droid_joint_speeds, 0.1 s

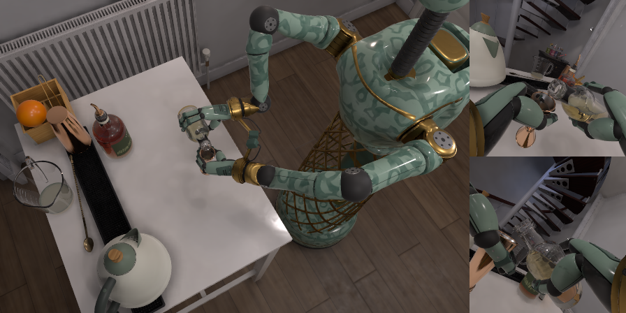R joints 121 20 24 117 11 86 -22, 525 -186 157, 76 -9 -65, 60 -30 74, 40, tips 13 14 104, 18 65 104, 4 68 105. L joints 103 2 46 72 132 -15 -111, 517 -125 141, -3 -92 -39, -100 0 6, 0, tips 12 -32 104, 17 -48 104, 3 -43 104. Torso joints 747. Camera 679 300 1084, -22 -36 -91, -88 48 2

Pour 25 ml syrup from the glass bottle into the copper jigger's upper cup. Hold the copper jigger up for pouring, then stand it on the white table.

[-0.04, 0.07, 0.05, 0.00, -0.01, -0.05, 0.11, 0.68, 0.000, 0.000, 0.000, 0.000, 0.000, 0.000, 0.000, 0.000, 0.000, 0.00, 0.00, 0.00, 0.00, 0.00, 0.00, 0.00, 1.00, 0.000, 0.000, 0.000, 0.000, 0.000, 0.000, 0.000, 0.000, 0.000, 0.000]
